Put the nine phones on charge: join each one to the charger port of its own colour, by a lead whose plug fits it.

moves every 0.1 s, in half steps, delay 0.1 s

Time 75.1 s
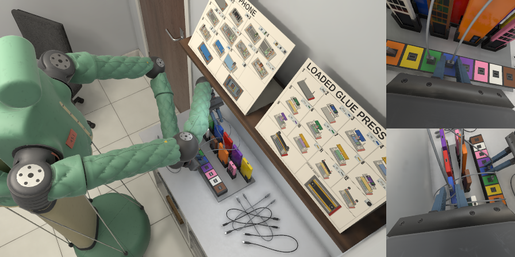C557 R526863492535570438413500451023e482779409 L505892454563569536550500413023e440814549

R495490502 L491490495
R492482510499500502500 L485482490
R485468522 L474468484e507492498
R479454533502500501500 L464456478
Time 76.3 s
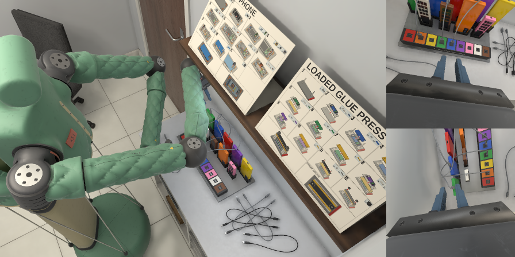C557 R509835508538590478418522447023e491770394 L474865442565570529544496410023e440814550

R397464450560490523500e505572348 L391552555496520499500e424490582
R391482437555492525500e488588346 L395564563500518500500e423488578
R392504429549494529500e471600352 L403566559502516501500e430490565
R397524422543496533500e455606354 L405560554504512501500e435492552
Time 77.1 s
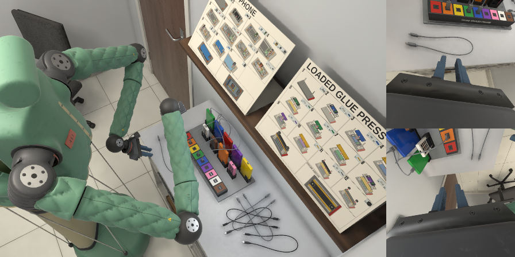C557 R470834483503588547412525460023e482803333 L435883461570570514524495403023e414813572

R453616467523504530500e415588425
R463626479519506529500e420580446
R473628498514506525500e433570474
R477630515512504519500e442564499
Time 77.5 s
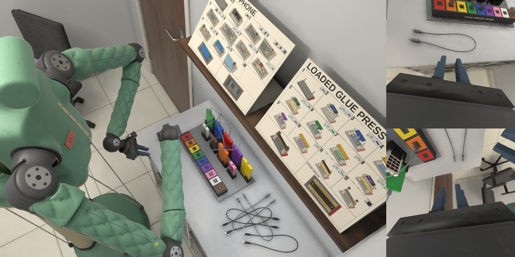C557 R460857475486578561407510466023e465822317 L432884462570570514524496403023e412813573

R481624533511504515500e453560527
R480616546508504512500e462556543
R484580543
R489550530
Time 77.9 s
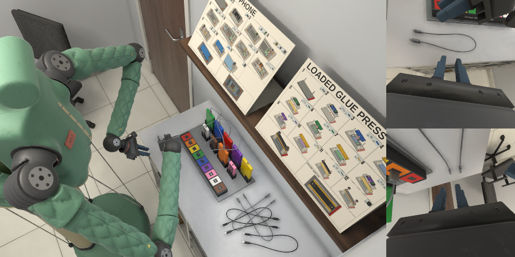C557 R456883482479571567405501469023e455835320 L432884462570570514524496403023e412813573

R494520515500500500500
R497508503
L497498497
hold
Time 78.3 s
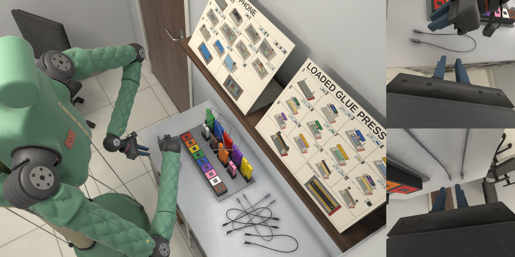C557 R454891486478571567405500469023e452838324 L432884462570570514524496403023e413813573

hold
hold
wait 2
R497498501 L498498499
hold
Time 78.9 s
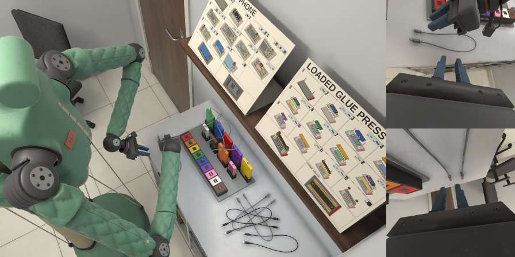C557 R454891486478571567405500469023e452838324 L432884462570570514524496403023e413813573

hold
hold
R495508513
R489520528
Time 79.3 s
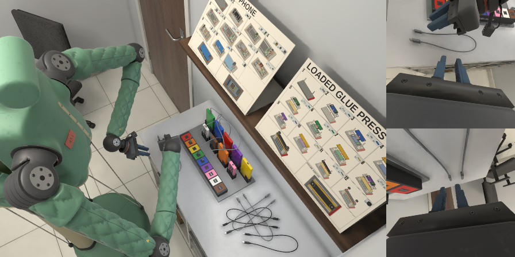C557 R454891487478571567405500469023e452839325 L432884462570570514524496403023e412813573

R486530536
R489534534e499512542
R490536532e499510542
R491536529 L499498497
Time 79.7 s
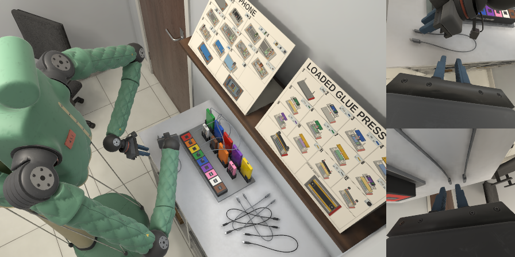C557 R452898494478571567405500469023e451842332 L432884462570570514524496403023e412813573

R490532522
R494526517
R495512509
R497504501
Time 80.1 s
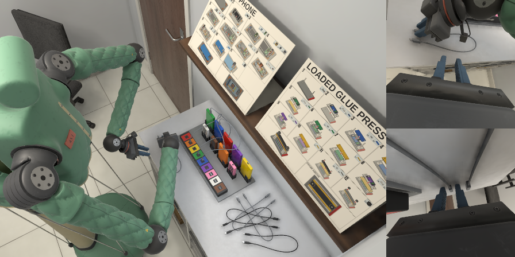C557 R451904499478571567405500469023e449844338 L432884462570570514524496403023e413813573

R497504501500498500500
hold
hold
R496504500500500500477 L498498499500500500519
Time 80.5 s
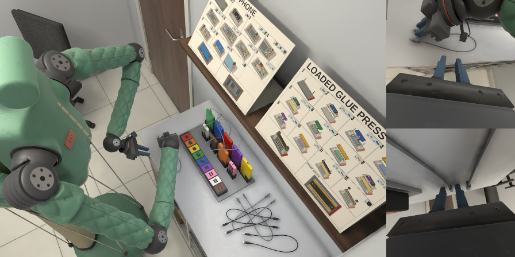C557 R451904499478570567405500469023e449844338 L432884462570570514524496403023e412813573

hold
hold
hold
R497502501
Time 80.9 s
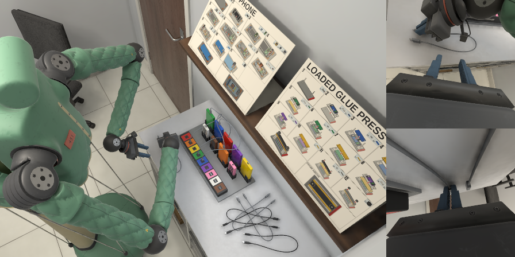C557 R451904499478570567405500469006e449844338 L432884462570570514524496403042e412813573

R498492499
R499476497
R499452497
R500432496e521480495
R497410497502494501500e536468496
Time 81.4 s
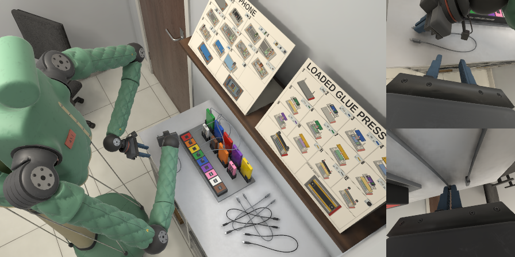C557 R451900499478571567405500469006e450844337 L432884462570570514524495403042e412813573

R497390497503488503500e548456499
R496374499504476506500e557446507
R496368499505468508500e561442513 L499496502
R498360499505466508500e563440520 L504492517503496497500
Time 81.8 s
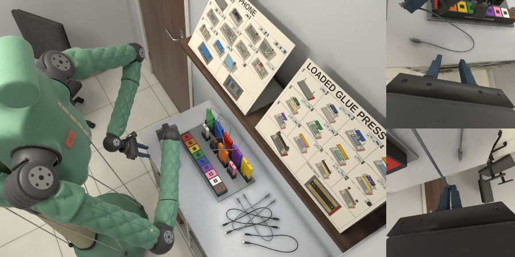C557 R451879498471569566408499461006e458836336 L432884462570570514524496403042e412813573

R494358500504470506500e558440522 L511486534505488493500
R492356503504474501500e554440527 L514474553504466491500
R487362506503480499500e551442530 L513460563498446493500
R487362506501484496500e549440534 L502430563497440501500
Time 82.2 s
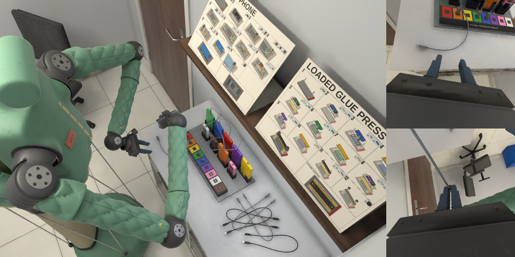C557 R450851499455566560418497443006e470823340 L434881469570567523534496406042e410812575

R485360507500488496500e548436537 L496406561499446508500
R481366510498492495500e545436540 L505428555502466511500
R481364512498494495500e543434544 L518470554505480510500
R480362514e542430546 L521498540e480470529
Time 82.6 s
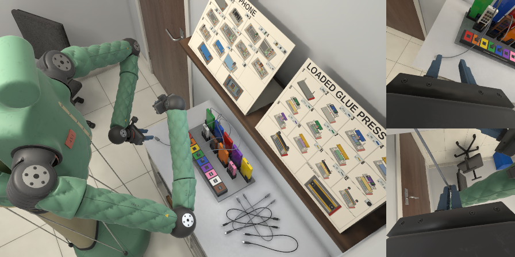C557 R448824501452567556424499436006e480810346 L435867481555570545565498424042e405809580

R479364516499496497500 L514508520
R479366516497496497500 L504506506
R481364516
R484366515499498497500
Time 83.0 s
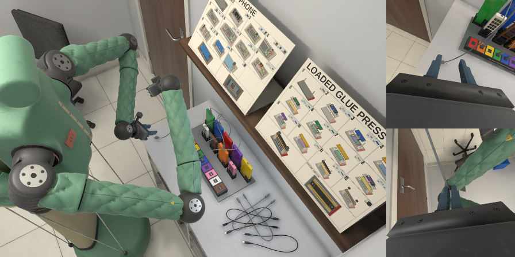C557 R444796504452570554425500433006e488795356 L439868488552571548568500426042e402806583

R484378515
R486396514
R490430509
R494458504
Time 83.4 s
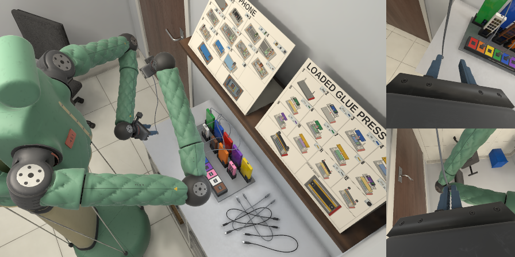C557 R441772508453571553426500433006e493780366 L438868487552571548568500426042e403806583

R497480501
R499496497500500500500
hold
hold
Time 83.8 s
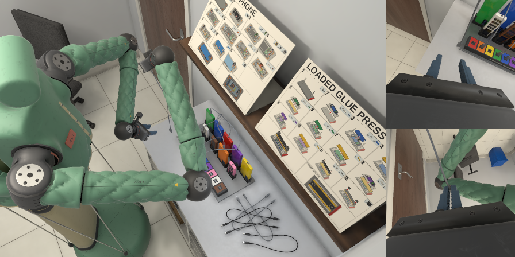C557 R441767509452571553426500433006e494777368 L438868487552571548568500426042e403806583

hold
hold
hold
hold
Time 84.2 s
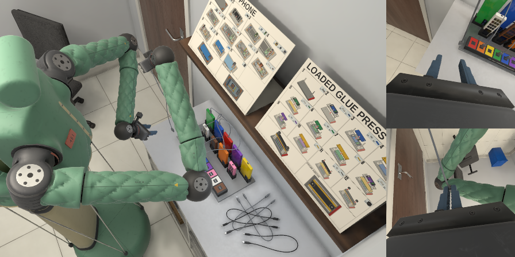C557 R441767509453571552426500433006e494777368 L438868487552571548568500426042e403806583

hold
hold
hold
hold
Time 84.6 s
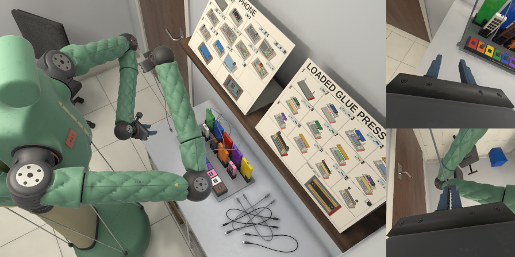C557 R441767509453571552426500433006e494777368 L438868487552571548568500426042e403806583

hold
hold
hold
hold
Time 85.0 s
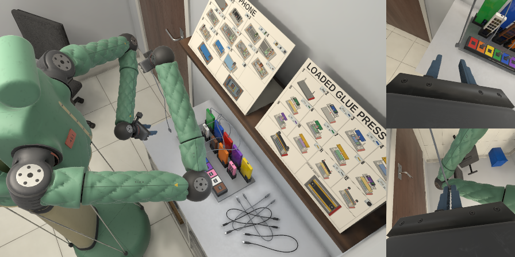C557 R441767509453571552426500433006e494777368 L438868487552571548568500426042e403806583

hold
hold
hold
hold
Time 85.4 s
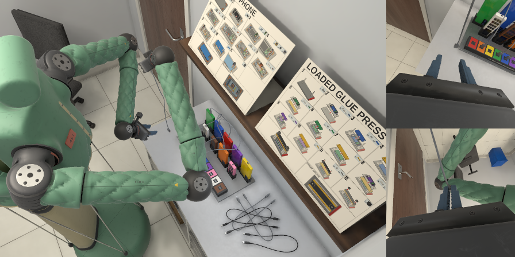C557 R441767509453571552426500433006e494777368 L438868487552571548568500426042e403806583

hold
hold
hold
hold
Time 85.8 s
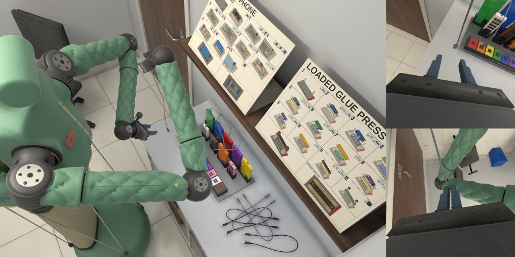C557 R441767509453571552426500433006e494777368 L438868487552571548568500426042e403806583

hold
hold
hold
hold
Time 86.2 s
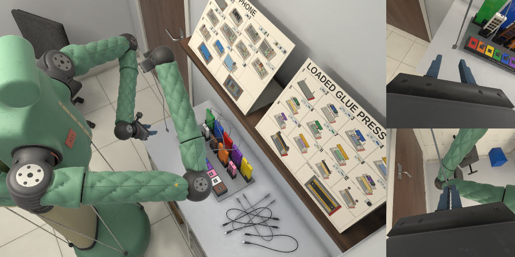C557 R441767509453571552426500433006e494777368 L438868487552571548568500426042e403806583

hold
hold
hold
hold
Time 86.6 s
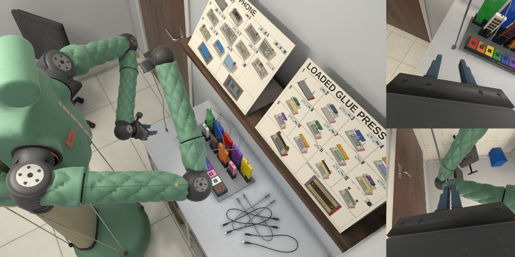C557 R441767509453571552426500433006e494777368 L438868487552571548568500426042e403806583

hold
hold
hold
hold
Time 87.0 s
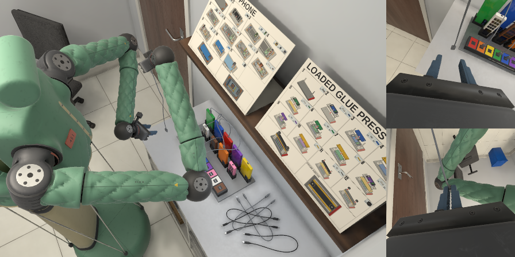C557 R441767509453571552426500433006e494777368 L438868487552571548568500426042e403806583

hold
hold
hold
hold
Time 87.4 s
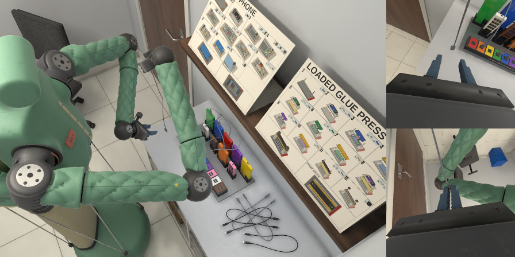C557 R441767509453571552426500433006e494777368 L438868487552571548568500426042e403806583

hold
hold
hold
hold
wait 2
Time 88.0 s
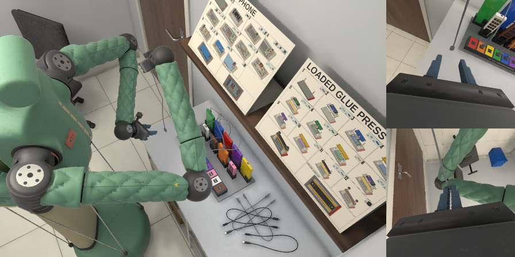C557 R441767509453571552426500433006e494777368 L438868487552571548568500426042e403806583

hold
L515516506503494499500
L531536514505488498500
L540548524505486498500e507504494
L541550528503488497500e505500498
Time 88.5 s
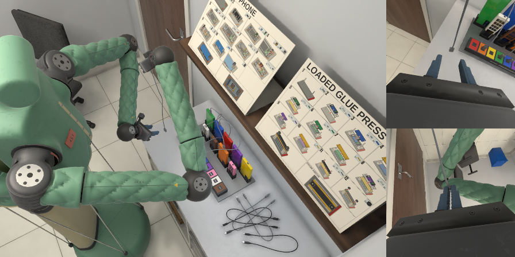C557 R441767509453571552426500433006e494777368 L441872489550570551570501429042e403807582

L538548529503492499500e501494503
L534546528e499494504
L528538528501498498500e497490507
L521530523
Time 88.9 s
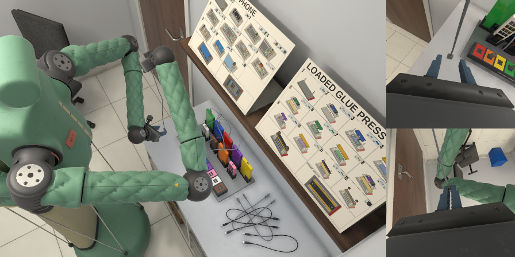C557 R441767509453571552426500433006e494777368 L450882495548568556575502434042e403807582

L512516513500500500500
hold
L499498497
hold
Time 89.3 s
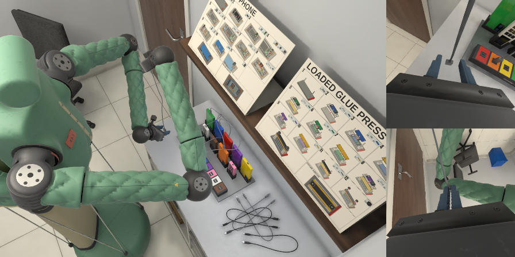C557 R441767509453571552426500433006e494777368 L453887499548568556575502434042e403806583

L499496497500500500460
L498496499500500500460
L498498499500500500460
L497498497500500500475
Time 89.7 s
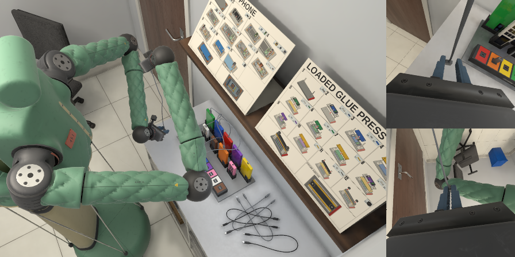C557 R441767509453571552426500433006e494777368 L453887499547568556575502434016e403806583

hold
L499496497
R499498497 L501496498
R507506494504498495500 L506486496500502500500
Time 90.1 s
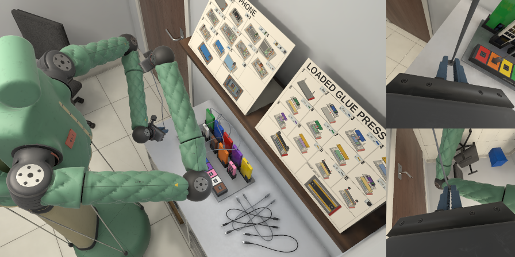C557 R441767509453571552426500433006e494777368 L453887499547568556575502434015e403806583

R518518487511494487500 L514472492
R539536476523490474500 L522440487498506499500e516472508
R557550468531484463500 L530410484497508501500e520458514
R572558463536478451500 L533384481497510503500e520446520
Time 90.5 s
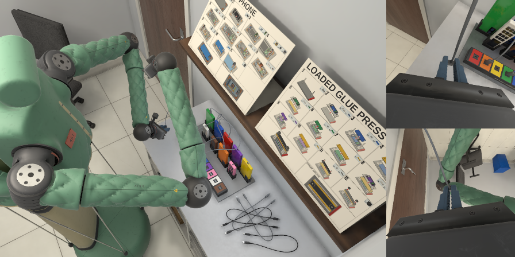C557 R447773506459570558431517430006e494781363 L457879497549569554573501432015e404804583

R580562464536476445500 L533372481497512503500e517444522
R582558465535472443500 L532366484497514503500e517438523
R586556466534470440500e481532422 L533370487495516502500e515436523
R587550469530468439500e483522427 L546388485496520500500e516436521
